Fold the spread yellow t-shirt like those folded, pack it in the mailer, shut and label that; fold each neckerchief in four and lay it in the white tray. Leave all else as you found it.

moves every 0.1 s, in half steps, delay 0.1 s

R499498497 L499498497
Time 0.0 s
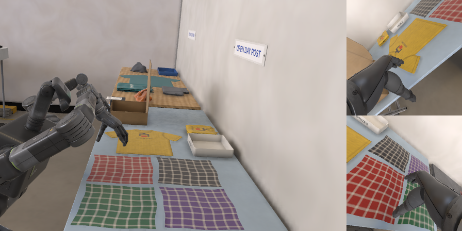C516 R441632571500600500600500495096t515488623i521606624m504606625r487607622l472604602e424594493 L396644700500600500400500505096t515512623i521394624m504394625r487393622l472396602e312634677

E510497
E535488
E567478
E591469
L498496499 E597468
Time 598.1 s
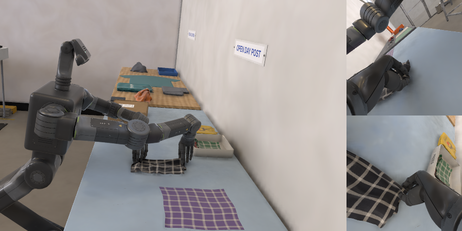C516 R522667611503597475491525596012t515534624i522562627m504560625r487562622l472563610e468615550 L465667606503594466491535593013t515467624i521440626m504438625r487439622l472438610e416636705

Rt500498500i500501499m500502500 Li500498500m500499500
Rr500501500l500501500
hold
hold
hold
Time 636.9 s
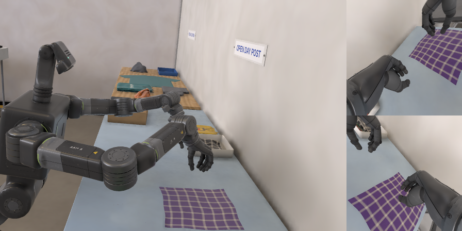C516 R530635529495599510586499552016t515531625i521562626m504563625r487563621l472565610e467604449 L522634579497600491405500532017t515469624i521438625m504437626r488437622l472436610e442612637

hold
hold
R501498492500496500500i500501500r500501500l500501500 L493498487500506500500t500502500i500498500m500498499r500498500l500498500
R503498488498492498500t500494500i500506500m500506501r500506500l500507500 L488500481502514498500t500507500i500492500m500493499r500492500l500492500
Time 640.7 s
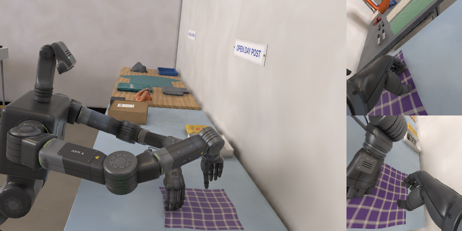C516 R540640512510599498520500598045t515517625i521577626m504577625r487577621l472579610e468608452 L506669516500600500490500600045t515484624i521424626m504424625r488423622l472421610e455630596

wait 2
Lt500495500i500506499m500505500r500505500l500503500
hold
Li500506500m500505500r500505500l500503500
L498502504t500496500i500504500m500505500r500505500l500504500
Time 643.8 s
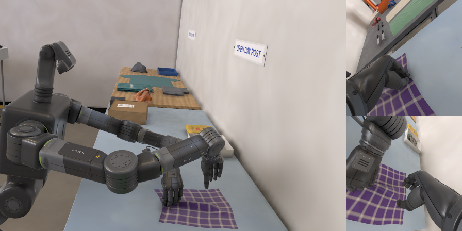C516 R540641512509600499518500598045t515517625i521577626m504577625r487577621l472579610e468608452 L504668515500600500490500600000t514463625i522451625m504450626r487453622l472451609e455629597

R483512510502490504500 L444492501t503481493i498510496m501506497
R481516512502490504500 L444496501
R479520514500488504500 L443496503
R476522516500488504500 L441498502
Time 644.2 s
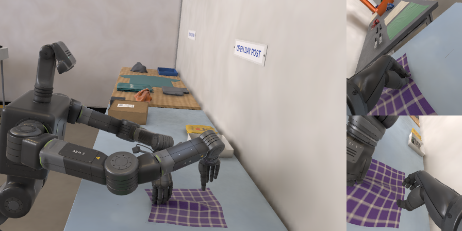C516 R537644514506600500512500599045t515517625i521577626m504577625r487577621l472579610e468610453 L493667515500600500490500600000t514463625i523452625m504450626r488453622l472451609e453631603

R474524516500488504500 L441498502
R477522512502490504500 L443498503
R479524510502490504500 L444498501
R479526510500490504500 L444500501
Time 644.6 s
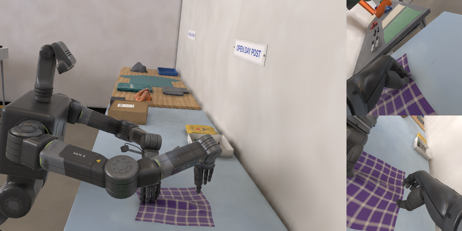C516 R533649517503600500504500600045t515517625i521577626m504577625r487577621l472579610e468613454 L482667515500600500490500600000t514463625i523452625m504450626r488453622l472451609e451633608

R477528512500490504500 L444500501
R477528512500492504500 L446500501
R481524508500494502500 L456500502
R487514505500494502500 L468500501
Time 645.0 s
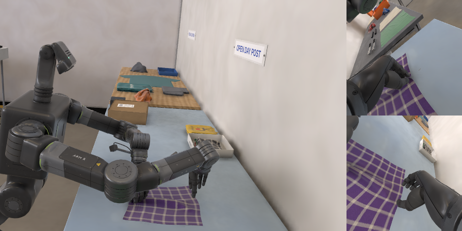C516 R529655519501600500497500600045t515517625i521577626m504577625r487577621l472579610e468616454 L471668515500600500490500600000t514463625i523452625m504450626r488453622l472451609e450635611

R492506503 L482500500
hold
hold
R498498500
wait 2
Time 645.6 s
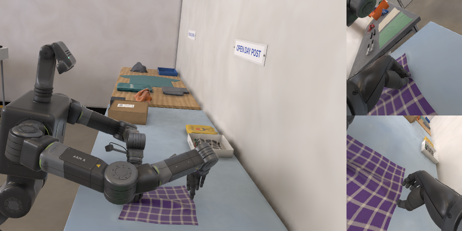C516 R527657519500600500495500600045t515517625i521577626m504577625r487577621l472579610e468618454 L468668515500600500490500600000t514463625i523452625m504450626r488453622l472451609e449636612

hold
L500498502
Le502492504
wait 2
L498498502
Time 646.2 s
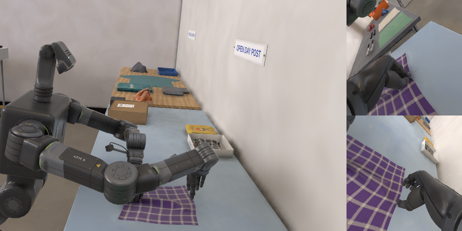C516 R527657519500600500495500600045t515517625i521577626m504577625r487577621l472579610e468618454 L469668515500600500490500600000t514463625i523452625m504450626r488453622l472451609e449634612

hold
R498500504
R495506508500498500500
R495516512500496500500
R493524513500494500500
R493528513
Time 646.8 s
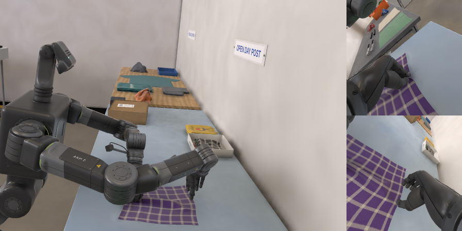C516 R527658520500600500494500600045t515517625i521577626m504577625r487577621l472579610e468618455 L469668515500600500490500600000t514463625i523452625m504450626r488453622l472451609e449634612

R495530512500496498500
R497530508500496498500
R498530504
R498526502
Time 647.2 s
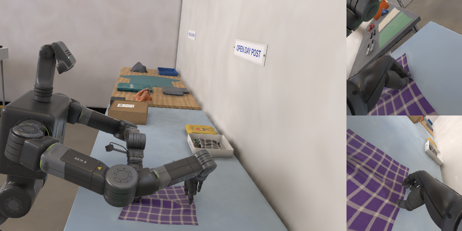C516 R527665522500600501491500600045t515517625i521577626m504577625r487577621l472579610e468622457 L469668515500600500490500600000t514463625i523452625m504450626r488453622l472451609e449634612

R498522502
R498512502
hold
hold
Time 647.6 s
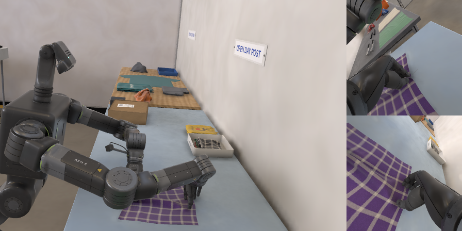C516 R527669522500600501490499600045t515516625i521577626m504577625r487577621l472579610e467624457 L469668515500600500490500600000t514463625i523452625m504450626r488453622l472451609e449634612

hold
Rt500507500i500494500m500495500r500495500l500497500
hold
Ri500494500m500495500r500495500l500497500
Rt501506500i500494500m500495500r500495500l500497500
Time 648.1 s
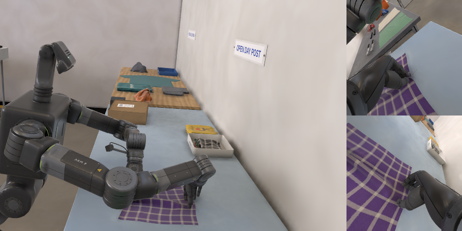C516 R526669522500600500490500600038t514520625i521573626m504573625r487573621l472576610e467624458 L469668515500600500490500600000t514463625i523452625m504450626r488453622l472451609e449634612

Rt501506500i500494500m500495500r500495500l500497500
Rt500506500i500494500m500495500r500495500l500496500
Rt500506500i500494500m500495500r500495500l500496500
Rt500507499i500494499m500495500r500495500l500496500
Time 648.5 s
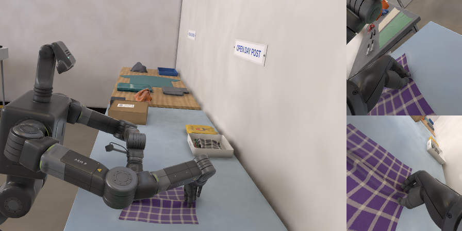C516 R527669522501600500490500600027t515524625i521566626m504567625r487567621l472573610e467624458 L469668515500600500490500600000t514463625i523452625m504450626r488453622l472451609e449634612

Rt500507499i500493499m500495500r500495500l500495500
Rt500506500m500495500r500495500l500494500
Ri500496500m500495500r500495500l501494499
Rt500505500i500496501m500495500r500495500l501493499
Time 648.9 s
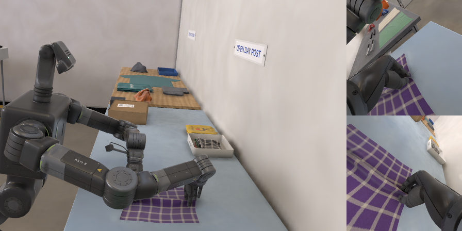C516 R527669522500600500490500600013t515531624i521558625m504561625r487561622l472566610e467624458 L469668515500600500490500600000t514463625i523452625m504450626r488453622l472451609e449634612

Rt501507500m500495500r500495500l500494500
Rt501507500i500494500m500495500r500495500
Rt500506500i500493499m500495500r500495500l500495500
Rt500507499i500493498m500494500r500495500l500494500
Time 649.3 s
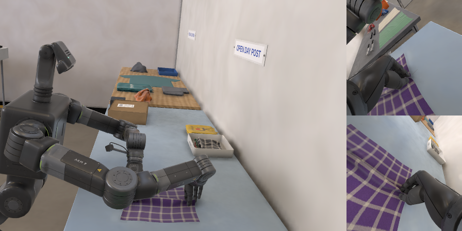C516 R527669522500600500490500600002t515537625i521554626m504554626r487554622l472559609e467624458 L469668515500600500490500600000t514463625i523452625m504450626r488453622l472451609e449634612

Rt500508499m500494500r500494500l500495500
Rt500506499i500496499m500499500l500494500
Rt501510497i499493498m500499499
Rt501514496i499491497m501497498
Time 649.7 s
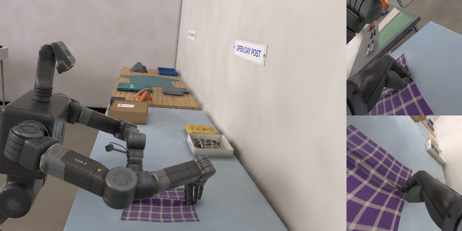C516 R526669522500600500490500600000t515538626i522552626m504550626r487547622l472552609e467624458 L469668515500600500490500600000t514463625i523452625m504450626r488453622l472451609e449634612

hold
hold
R498492500t501518494i498489496m500496498 L498488502
R498480500t502520492i498488495m500495497e504484500 L498478502
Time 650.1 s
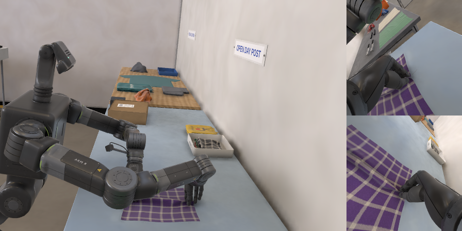C516 R527669522500600500490500600000t515539626i522551626m504550626r487547622l472549609e467624458 L469668515500600500490500600000t514463625i523452625m504450626r488453622l472451609e449634612

R498462500t502520492e506476499 L498464500
R498450500 L498458500
R498446500 L496452502
R500442500i498487495 L498450502
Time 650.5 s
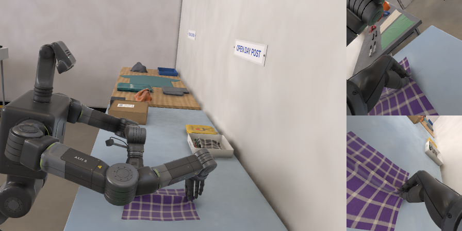C516 R527662522500600500490500600000t515540625i522552626m504550625r487547622l472549609e468620457 L469661515500600500490500600000t514463625i523452625m504450626r488453622l472451609e450632612

R498444500 L498450502
R498444500 L498450502
R498446500 L498448502
R498444500 L496448502
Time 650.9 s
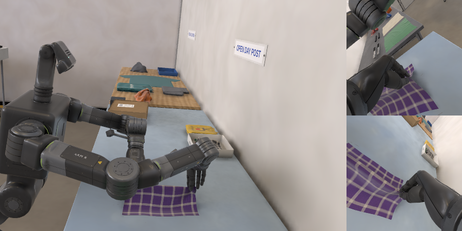C516 R527651522500600501491499600000t514540625i520551626m504549625r487547622l472549609e469616457 L469651515500600500490500600000t514463625i523452625m504450626r488453622l472451609e452627611

R498446502 L496448502
R498444500 L496446504
R498446500 L498446504
R498446500e505464509 L498446504
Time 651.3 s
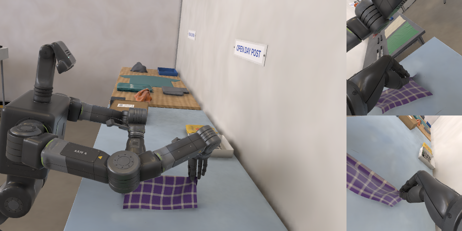C516 R527641522500600501490499600000t514540625i520551626m504549625r487547622l472549609e469611458 L468641515500600500490500600000t514463625i523452625m504450626r488453622l472451609e454621610

R498456502 L496456504
R498468500 L496466504
R498484500 L496482502
hold
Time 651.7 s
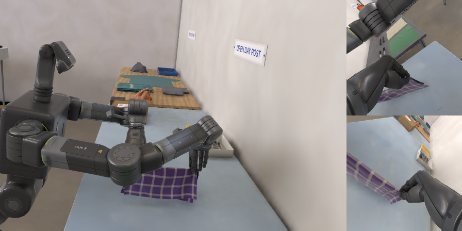C516 R527633522500600500490500600000t514540625i520551626m504549625r487547622l472549609e470605458 L468633516500600500490500600000t514463625i523452625m504450626r488453622l472451609e455616610

hold
hold
hold
hold
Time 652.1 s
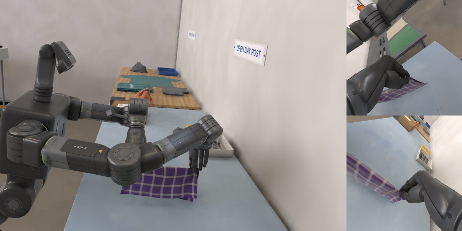C516 R527633522500600501490500600000t514540625i520551626m504549625r487547622l472549609e470605458 L468633516500600500490500600000t514463625i523452625m504450626r488453622l472451609e455615609

hold
hold
hold
hold
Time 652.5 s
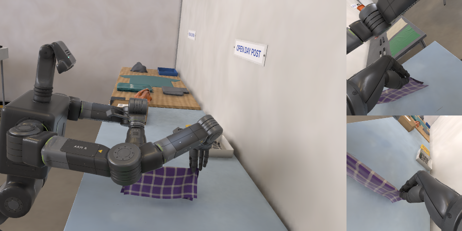C516 R527633522500600501490499600000t514540625i520551626m504549625r487547622l472549609e470605458 L468633516500600500490500600000t514463625i523452625m504450626r488453622l472451609e455615609

hold
hold
hold
hold
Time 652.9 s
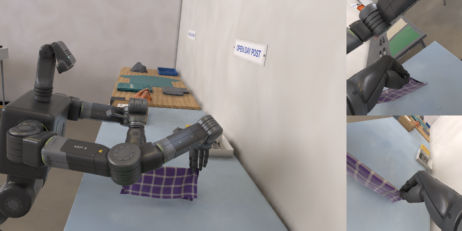C516 R527633522500600501490499600000t514540625i520551626m504549625r487547622l472549609e470605458 L468633516500600500490500600000t514463625i523452625m504450626r488453622l472451609e455615609

hold
hold
hold
hold
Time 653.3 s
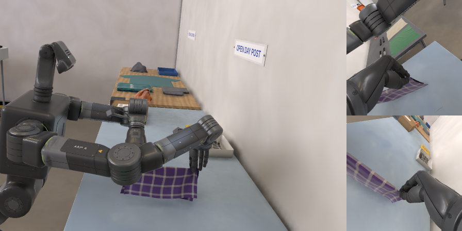C516 R527633522500600501490499600000t514540625i520551626m504549625r487547622l472549609e470605458 L468633516500600500490500600000t514463625i523452625m504450626r488453622l472451609e455615609

hold
R497506508498500500500 L497508508498500500500
R496516518496500500500 L496518518494500499500
R495530528494500499500 L495530528492500499500
R495536536492500499500 L497534536490500499500
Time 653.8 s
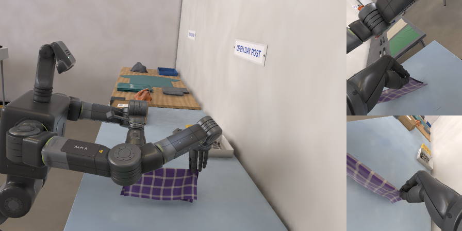C516 R527635523500600499491501600000t514540625i520551626m504549625r487547622l472549609e470605459 L468636517500600498490502600000t514463625i523452625m504450626r488453622l472451609e454617611

R494538540490500499500 L496538540490500499500
R494534540490500499500 L494536542488500499500
R494534542490500499500 L494536542488500499500
R494534542490500499500 L494534542488500499500
